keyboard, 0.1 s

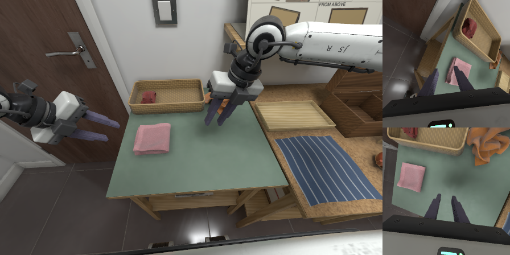R 75 351 323, -25 97 7, 96 23 18, 35. L -276 379 302, 34 85 40, 68 -52 52, 51. Base. Head -5 50. Camera 1275, 0 77 64, 100 0 0

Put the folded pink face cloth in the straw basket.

R> d20 r1 s1 L> d5 f3 w3 i3 e5 j4 z3
